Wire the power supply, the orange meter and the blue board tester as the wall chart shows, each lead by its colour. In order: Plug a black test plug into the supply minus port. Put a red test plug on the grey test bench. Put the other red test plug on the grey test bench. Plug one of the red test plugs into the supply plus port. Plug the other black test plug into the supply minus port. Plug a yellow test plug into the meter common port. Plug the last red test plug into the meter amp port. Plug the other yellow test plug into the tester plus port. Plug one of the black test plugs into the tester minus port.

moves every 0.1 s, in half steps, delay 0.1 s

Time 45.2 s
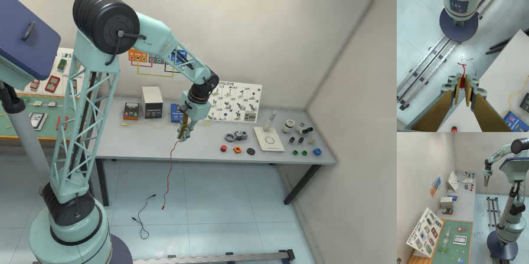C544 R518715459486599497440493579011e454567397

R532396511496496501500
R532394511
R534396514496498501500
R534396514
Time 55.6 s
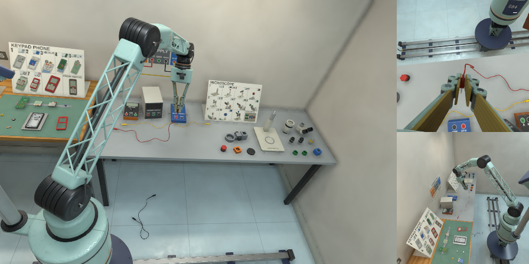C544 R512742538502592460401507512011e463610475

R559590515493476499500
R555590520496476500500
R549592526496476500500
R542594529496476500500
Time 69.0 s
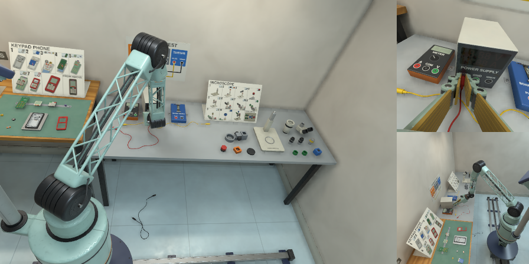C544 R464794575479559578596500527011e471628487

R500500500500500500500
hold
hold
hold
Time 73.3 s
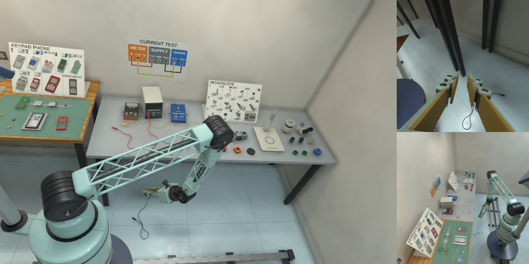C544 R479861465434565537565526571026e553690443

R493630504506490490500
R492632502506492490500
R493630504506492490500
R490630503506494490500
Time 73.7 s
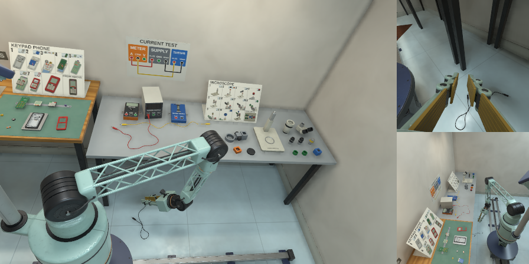C544 R477892466431564534558520579026e554718447

R489630504505496488500
R487630505505498488500
R485630506505500488500
R483630507505500488500
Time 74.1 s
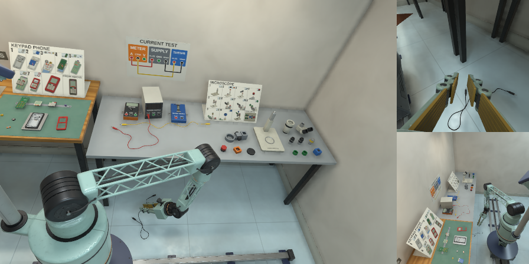C544 R474920467432565533554515583026e551745449

R480630509506500485500
R479628512506500485500
R476624514506500485500
R475618516505500484500
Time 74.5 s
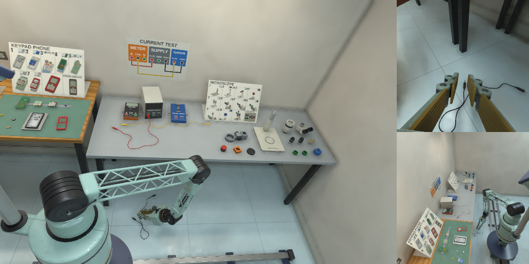C544 R469947468434567534552509585026e544771451

R472606520505502484500
R474586519504502486500
R481562515505500488500
R487540514503500489500
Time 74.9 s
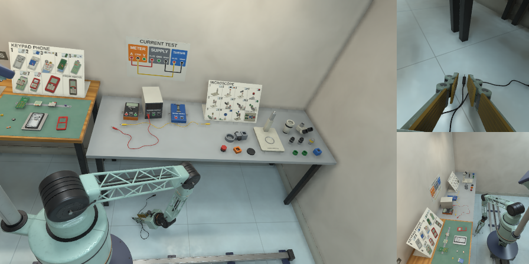C544 R463967472437570534551503586026e533790453

R494522510
hold
R500502500
hold
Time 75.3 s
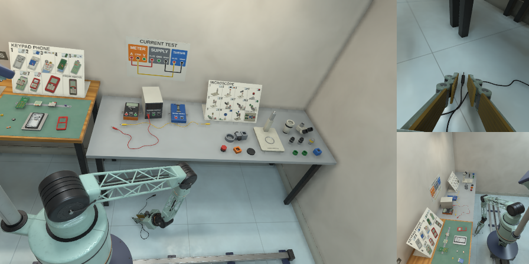C544 R462971473440572535551500586026e529794455

hold
hold
R492516507
R484532513
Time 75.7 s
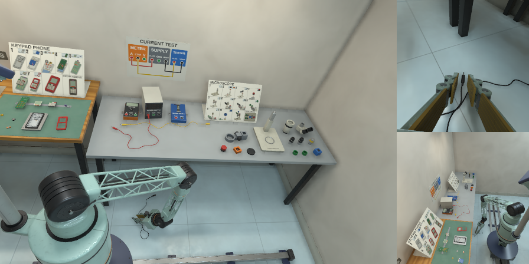C544 R462972473440572535551500586026e529794456

R480540513
R484536513
R489526509
R493516504
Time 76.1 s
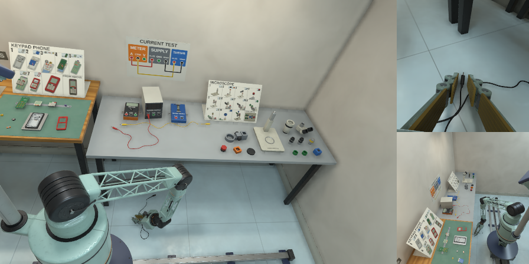C544 R458979476440572535551501586026e524801457

R499506503
hold
hold
hold
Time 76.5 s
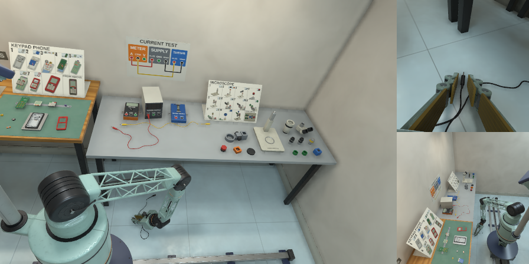C544 R458981476440572535551500586026e522803458

hold
R501502502
R499506503
R497508502
R497506502
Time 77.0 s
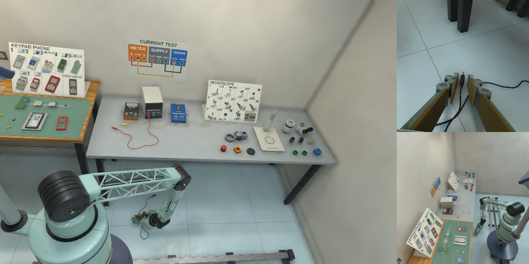C544 R458981477440572535551500586026e522803458

R498506501
R498506501
R500500500
hold
hold
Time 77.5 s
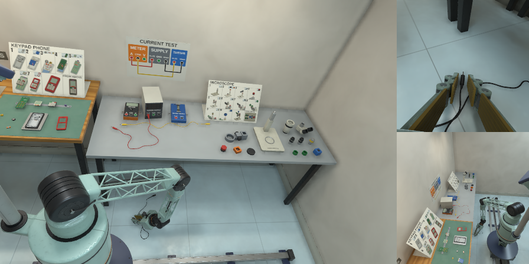C544 R457982477440572535551500586026e521804458

hold
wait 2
R499500498500500500490
R499500498500500500490
R500500500500500500474
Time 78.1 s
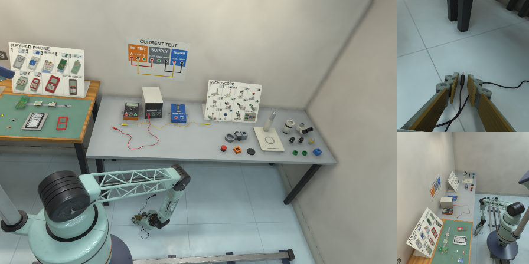C544 R457982477440572535551500586026e521804458

hold
hold
hold
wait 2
R503492498
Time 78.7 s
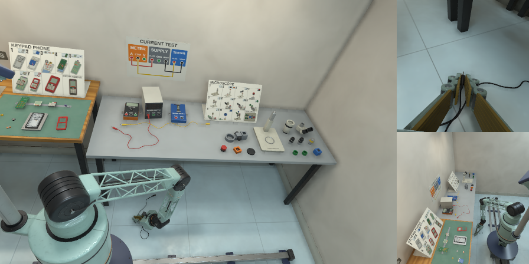C544 R457982477440572535551500586011e521804458

R507480496500502500500
R514460492501502502500
R521440488502502503500
R529418486500502504500
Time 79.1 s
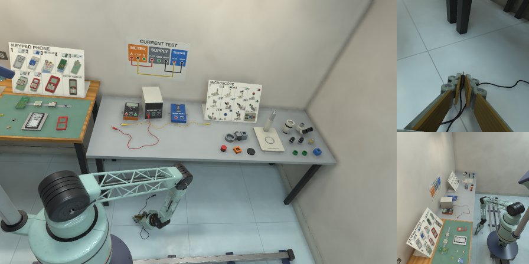C544 R459978476441572537552499585011e524800457

R531404485498502505500
R533392486499502507500
R534390488500502509500
R535386489
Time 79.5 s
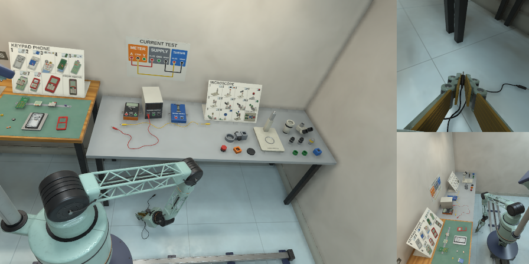C544 R466956472443572539556499583011e536783455

R534388490502500508500
R533388493502500508500
R534388495502502508500
R534386495
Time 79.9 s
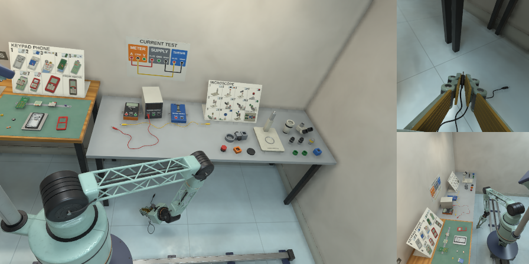C544 R473933470442570541558500581011e547762451

R534386495503500505500
R534386495505502504500
R532386496505502504500
R533386498505502504500
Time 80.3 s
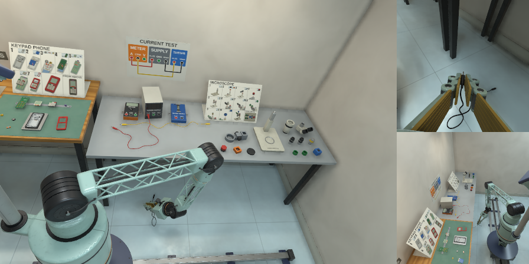C544 R481909469443569544560499580011e554739446

R533386498505502504500
R533386498505502504500
R533386498505502504500
R533388498505504504500
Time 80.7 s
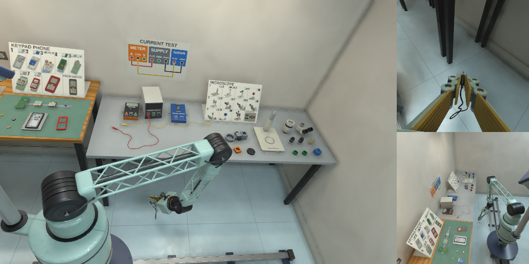C544 R487885468445569547563497578011e558715440

R533388498506506506500
R533388498506508506500
R533386498505508509500
R533386498505510509500
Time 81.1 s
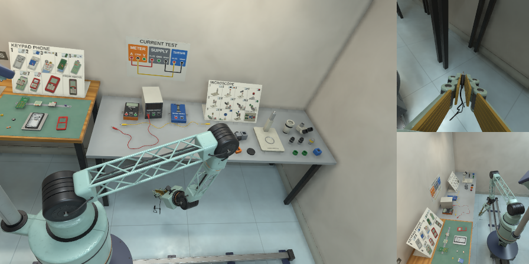C544 R493865467446567551566496575011e558692433

R533388498505510509500
R531386499507510508500
R531388499507510508500
R533386498508510509500
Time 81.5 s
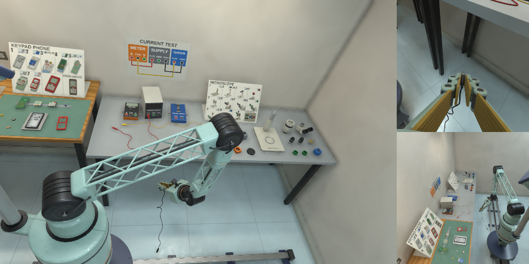C544 R501839467449564557573497568011e556670423

R534388499507510508500
R532388500507510508500
R531388499507510508500
R533386498507510505500
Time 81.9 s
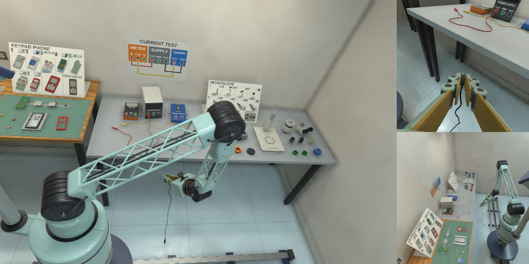C544 R508815466452561563578498562011e549648414

R534386499507508505500
R532386500507508505500
R532386500508508507500
R531386499508508507500
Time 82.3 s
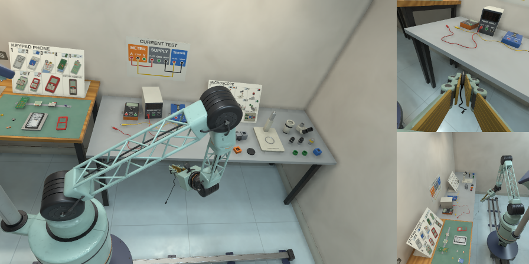C544 R514792466455558568583498556011e539628405

R533388498508508507500
R532386500510508506500
R532386500510508506500
R532386500508508507500
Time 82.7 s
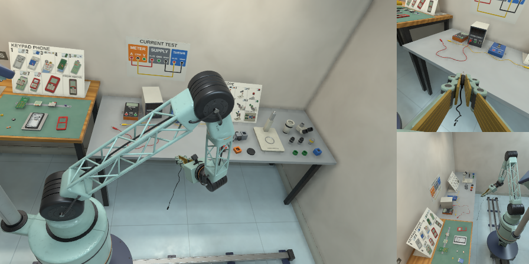C544 R521768466458554573586498551011e527611397

R534386499508508507500
R533386502508506507500
R532386500507506505500
R532386500507506505500
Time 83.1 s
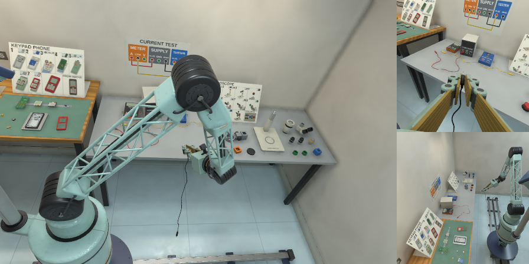C544 R528745466460550577589500546011e513597391

R534386499507506505500
R533388502507508505500
R533386502509508504500
R531384501508508502500
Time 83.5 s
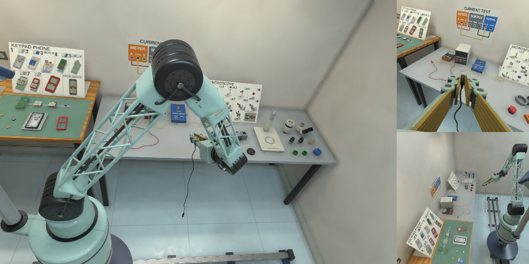C544 R534722466463548580591501541011e499586386

R532386500508506502500
R532386500508506502500
R533386502508506502500
R531386501506506503500
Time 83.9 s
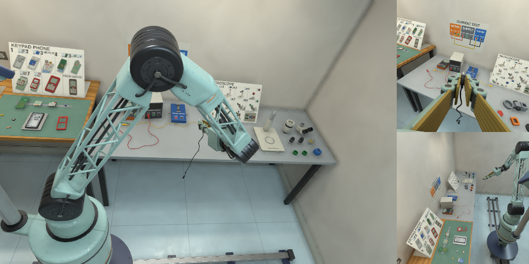C544 R541698466467545583593500537011e486578382

R533386502505506502500
R533384502507506501500
R533386502508506502500
R531384503508506502500
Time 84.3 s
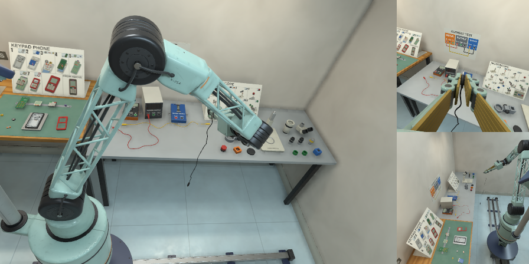C544 R547677466469544584594500534011e476573379

R533386502508506502500
R531386501507506501500
R531390501507506501500
R529398502507504501500
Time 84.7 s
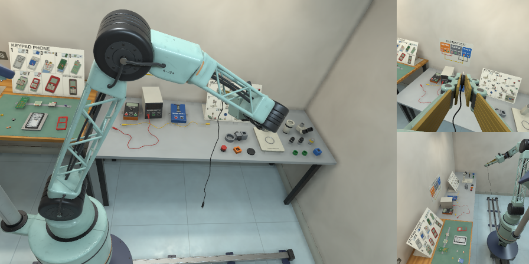C544 R554651466473542587595500530011e469571377

R529408502508504502500
R523422501508504502500
R517436502508504502500
R513454502
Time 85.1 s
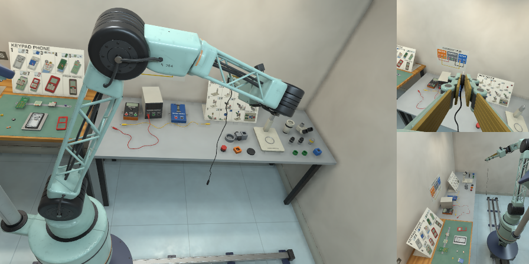C544 R559635466474540588596500528011e467570377

R508470502504502500500
R504484500
R502492499
hold
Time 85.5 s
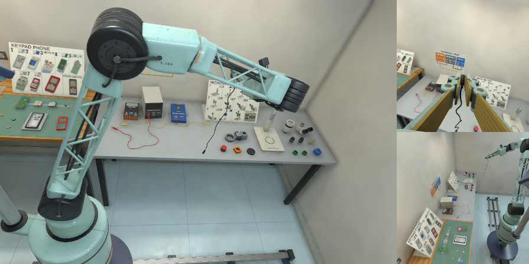C544 R560627467476538589596499527011e467570376

hold
R501500502
hold
hold
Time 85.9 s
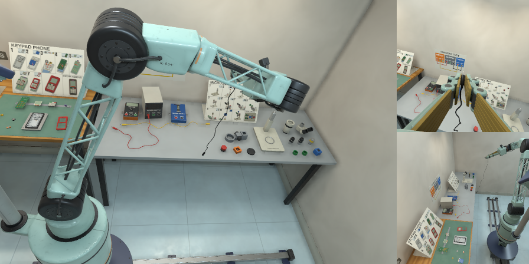C544 R561627467476538589596500527011e467570376

hold
hold
hold
hold
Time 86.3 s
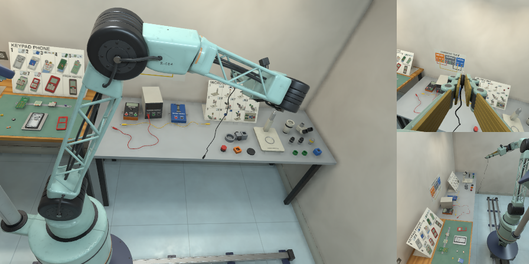C544 R561627467476538589596500527011e467570376

hold
hold
hold
hold
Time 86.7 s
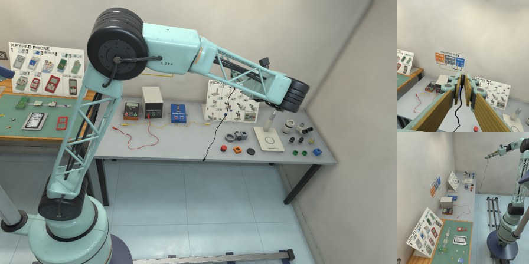C544 R561627467476538589596500527011e467570376

hold
hold
hold
hold
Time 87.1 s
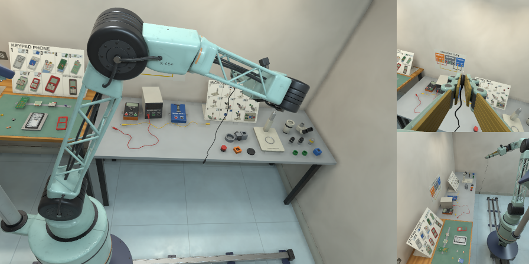C544 R561627467476538589596500527011e467570376

hold
hold
hold
hold
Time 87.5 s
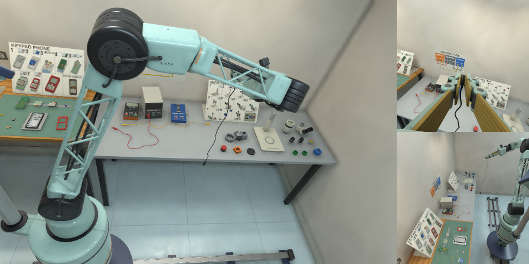C544 R561627467476538589596500527011e467570376

hold
hold
hold
hold
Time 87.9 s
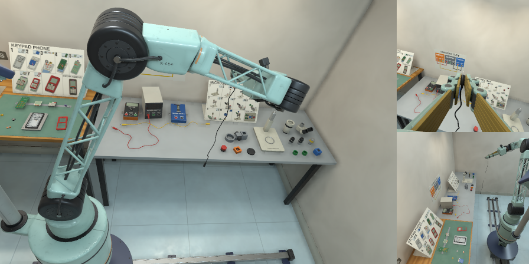C544 R561627467476538589596500527011e467570376

hold
hold
hold
hold
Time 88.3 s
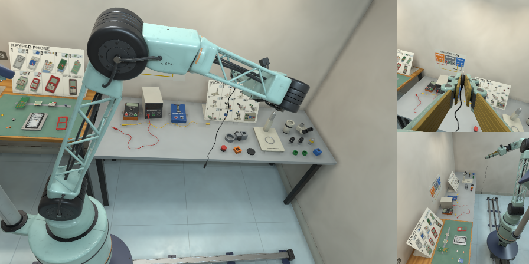C544 R561627467476538589596500527011e467570376

hold
hold
hold
hold
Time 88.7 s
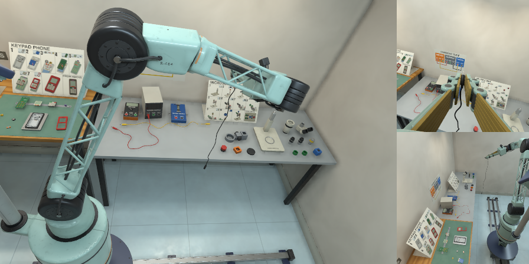C544 R561627467476538589596500527011e467570376

hold
hold
hold
hold
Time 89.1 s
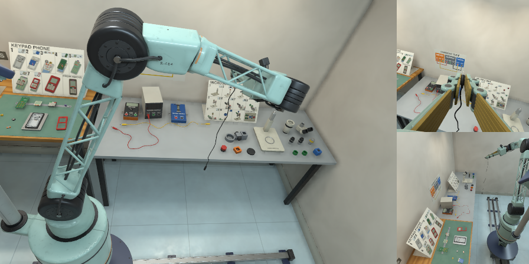C544 R561627467476538589596500527011e467570376

hold
hold
hold
hold
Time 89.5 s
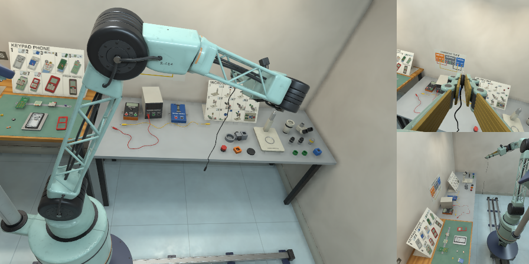C544 R561627467476538589596500527011e467570376

hold
hold
hold
hold
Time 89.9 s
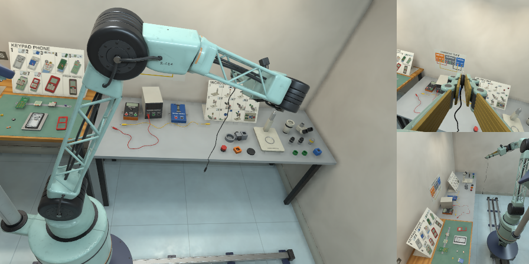C544 R561627467476538589596500527011e467570376

hold
hold
hold
hold
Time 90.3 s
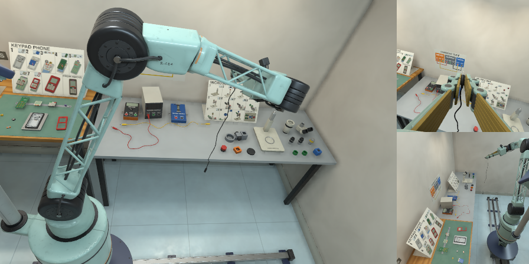C544 R561627467476538589596500527011e467570376

hold
hold
hold
hold
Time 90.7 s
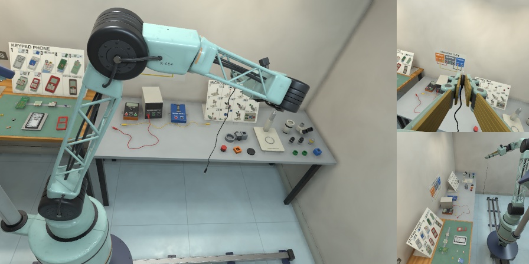C544 R561627467476538589596500527011e467570376

hold
hold
hold
hold
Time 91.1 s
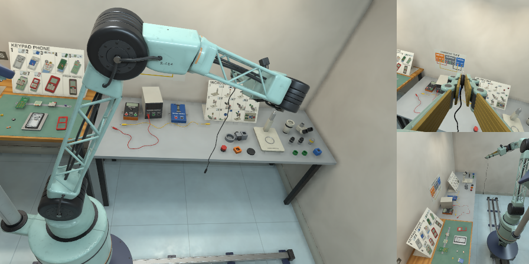C544 R561627467476538589596500527011e467570376

hold
hold
hold
hold
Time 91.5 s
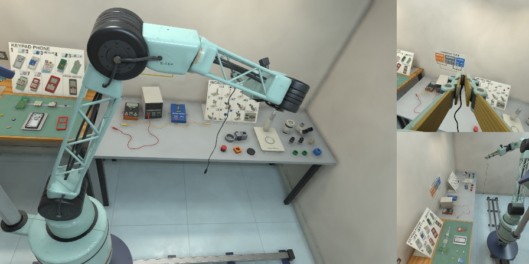C544 R561627467476538589596500527011e467570376

R500500504
R500500512
R500498525501502502500
R503498537
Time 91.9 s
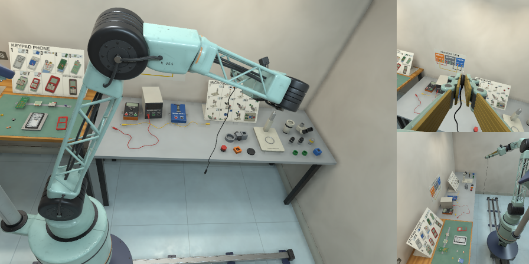C544 R561627468475538589596500527011e467570376

R503498551502504499500
R504498564502504499500
R503496579503504501500
R507496590503504501500
